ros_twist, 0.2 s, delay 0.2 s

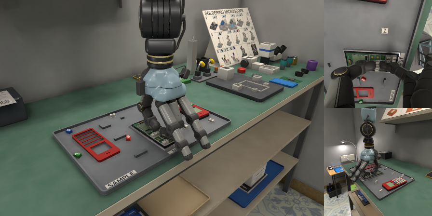R 414 -356 21, 0 0 -100, -93 36 0, 8, tips 0 -17 158, 30 124 158, 0 14 160, -30 124 158. Camera 170 102 345, 41 -80 -44, -89 -46 0

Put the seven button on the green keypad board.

twist: {linear: {x: -0.004, y: -0.007, z: 0.045}, angular: {x: 0.00, y: 0.00, z: 0.00}}
gripper: {position: 0.014}
thumb: {thumb_x: 0.000, thumb_y: -0.005, thumb_z: 0.000}
index: {index_x: 0.000, index_y: 0.000, index_z: 0.000}
middle: {middle_x: 0.000, middle_y: 0.000, middle_z: 0.000}
ring: {ring_x: 0.000, ring_y: 0.006, ring_z: -0.006}
